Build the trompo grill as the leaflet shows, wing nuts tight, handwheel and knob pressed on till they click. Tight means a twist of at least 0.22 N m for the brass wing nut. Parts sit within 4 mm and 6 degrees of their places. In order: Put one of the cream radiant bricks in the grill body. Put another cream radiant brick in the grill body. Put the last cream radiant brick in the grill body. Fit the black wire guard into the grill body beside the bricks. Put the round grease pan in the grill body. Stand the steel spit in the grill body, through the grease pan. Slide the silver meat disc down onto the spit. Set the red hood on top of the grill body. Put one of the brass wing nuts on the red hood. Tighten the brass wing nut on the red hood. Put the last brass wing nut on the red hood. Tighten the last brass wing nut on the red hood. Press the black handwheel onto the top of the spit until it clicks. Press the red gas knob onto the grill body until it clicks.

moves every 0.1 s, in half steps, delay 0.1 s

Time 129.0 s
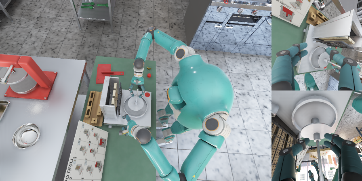C561 R514748377496579439597488478036t500474645i512527646m488526646e543695482 L497723315460577550481439577050t500534646i512467647m488467647e568709236

R485512529504548469500t500511497i500492498m500492498 L541454468525468463500
R485512529504548469500t500494502i500502501m500503501 L541456468524468462500
R485512529505548471500t500495502 L538458468521470461500
R484512528505548471500 L534462472519474465500
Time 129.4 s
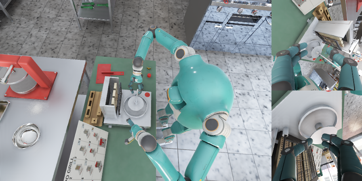C561 R510750384493582444577469445025t500479644i512522645m488522646e545693484 L507714308469577556447437557050t500534646i512467647m488467647e574704231

R484514528504550472500 L529470478514478472500
R485514527504550472500 L519478485510484480500
R485512527502550473500 L510488493504492489500
R484512525503550475500 L503498498
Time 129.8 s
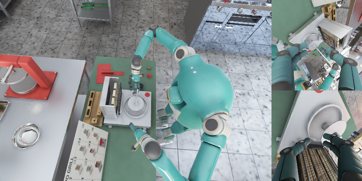C561 R507753390491586449544458421033t500475646i512525646m488525647e547692485 L512708304474576559428444542050t500534646i512467647m488467647e576701228

R483514523503550475500
R483514523502552476500
R483512523502552476500
R482512526503552478500
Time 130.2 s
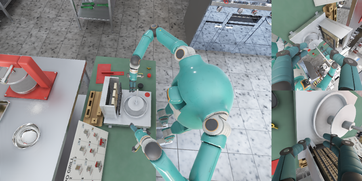C561 R503756395489588455503455411033t500474646i512525646m488525647e547692485 L512708304475577559428444542050t500534646i512467647m488467647e576701228

R483512523501554479500
R483512523501554479500
R481512525501554479500
R481510525501554482500
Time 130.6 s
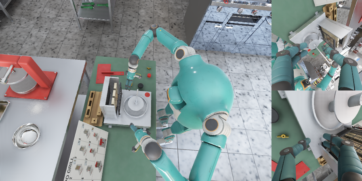C561 R499759401487591461461459418033t500474646i512525646m488525647e547693485 L512708304475577559428444542050t500534646i512467647m488467647e576701228

R481510525499554483500
R482510526499554483500
R480510526499554483500
R476508528499554483500
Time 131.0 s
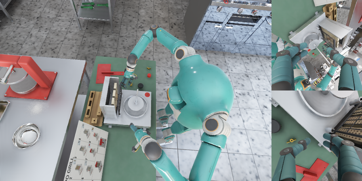C561 R495761407484593467426466442033t500474646i512525646m488525647e547694485 L512708304475577559428444542050t500534646i512467647m488467647e576701228

R476508528499554486500
R476508528499556486500
R475508530497556487500e499500498
R472506532499556488500e497496500
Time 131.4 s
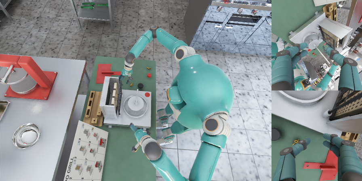C561 R490763413482595473406476478033t500474646i512525646m488525647e547695485 L512708304475577559428444542050t500534646i512467647m488467647e576701229

R470506536499556488500
R470508536497556490500
R467506536497556490500
R465506540497556490500
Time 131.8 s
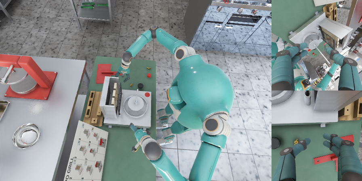C561 R483765421480596479403484519033t500474646i512525646m488525647e546695484 L512708304475577559428444542050t500534646i512467647m488467647e576701228

R462506539497556492500
R462508542498556494500
R457510543496556495500
R454510545496556495500
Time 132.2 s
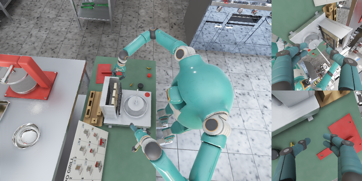C561 R474766430478597486419490558033t500474646i512525646m488525647e545697483 L512708304475577559428444542050t500534646i512467647m488467647e576701228

R451512548496556495500
R449512549495556496500
R448516550494556499500
R446520551496556498500
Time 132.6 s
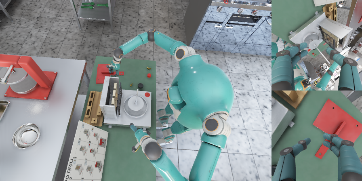C561 R463769441477597492450496587033t500474646i512525646m488525647e542701479 L512708304475577559428444542050t500534646i512467647m488467647e576701228

R445522550494556499500
R448522547496554501500
R458520540497544502500
R469516529498532501500
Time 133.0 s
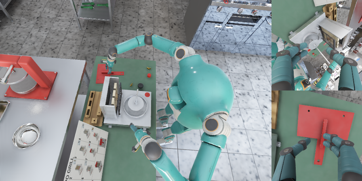C561 R452774451475597498489499599033t500474646i512525646m488525647e537706473 L512708304475577559428444542050t500534646i512467647m488467647e576701228

R484510515498516501500
hold
hold
hold
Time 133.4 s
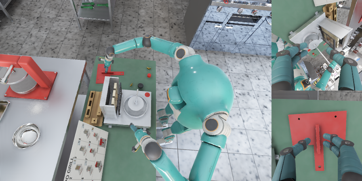C561 R449776454474597499499500600033t500474646i512525646m488525647e536706472 L512708304475577559428444542050t500534646i512467647m488467647e576701228

hold
R496516505t500504500i500496500m500495500
R492532509
R495538506t500504500e492510486
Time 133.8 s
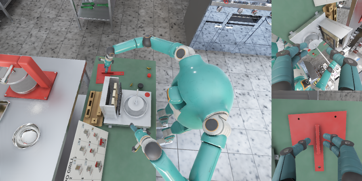C561 R449778455474597500499500600030t500476646i512524646m488523647e535708471 L512708304475577559428444542050t500534646i512467647m488467647e576701228

R497534502t500504499
R498532501t500510497i500493498m500493498
R502532499t500501500i500499500m500499500
R502518499t500498501
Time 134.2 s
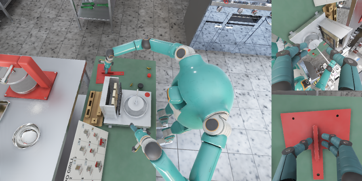C561 R448785456474597499499500600018t500483644i512519645m488518646e534711468 L512708304475577559428444542050t500534646i512467647m488467647e577701229

R500506500m500503501 L500498500
Ri500501501
hold
Rt500504500i500497500m500496500
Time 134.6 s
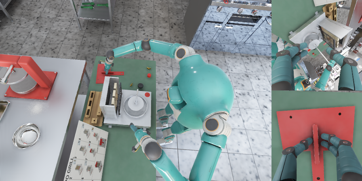C561 R448787456474597500499500600023t500479646i512520646m488520646e534711468 L512707304475577559428444542050t500534646i512467647m488467647e577701229

Rt500505500i500495500m500495500
Rt500505500
Rt500505500i500496500m500495500
Rt500505500i500495500m500495500
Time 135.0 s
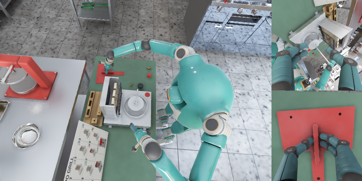C561 R448787456474597500499500600014t500484646i512516646m488515647e534711468 L512707304475577559428444542050t500534646i512467647m488467647e577701229

Rt500501500i500495500m500495500
Ri500495500m500495500
Ri500495500m500499500
Rt500503499i500499500m500499500
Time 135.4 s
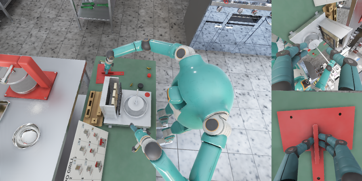C561 R448787456474597500499500600010t500484646i512511647m488511647e534711468 L512707304475577559428444542050t500534646i512467647m488467647e577701229

Rt500518492i500490495m500489495
Rt500532482i500479489m500477488
Rt500539473i500471483m500469482
Ri500471483m500470482
hold
Rt500536475
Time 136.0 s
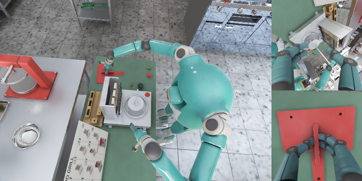C561 R448787456474597500499500600005t500488645i512510646m488510646e534711468 L512707304475577559428444542050t500534646i512467647m488467647e577701229

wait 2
R502470496
R504440492500498500500
R505410484500494500500
R510394474500492500500
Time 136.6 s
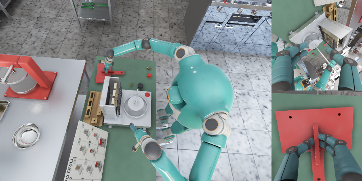C561 R449779454474597500498500600005t500488645i512510646m488510646e535706471 L512707304475577559428444542050t500534646i512467647m488467647e576701229

R511386471500492500500
R512384470500492500500
R511384469500490500500e497446515
R512386470500490500500e495446509
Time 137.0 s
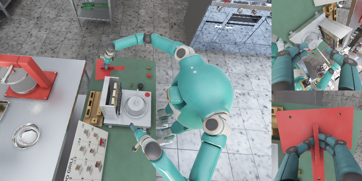C561 R451755448474597498492500600005t500488645i512510646m488510646e536696476 L512707304475577559428444542050t500534646i512467647m488467647e576701229

R512386470500492500500e492452503
R511382469500492500500e493454500
R512390470499490498500e486456495
R512388470499490498500
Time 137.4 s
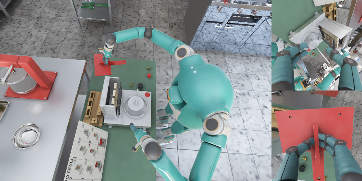C561 R453731441474597496485500599005t500488645i512510646m488510646e534686476 L512708304475577559428444542050t500534646i512467647m488467647e576701229

R511392471500492500500
R510406474500494500500
R507428480500494500500i500470482m500469482
R505448486
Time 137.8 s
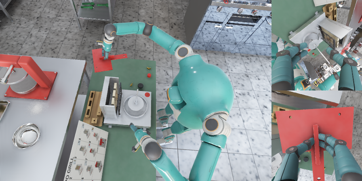C561 R456709435475597495480500598005t500488645i512510646m488510646e530678473 L512707304475577559428444542050t500534646i512467647m488467647e576701229

R502472493500498500500
R502488499
hold
hold
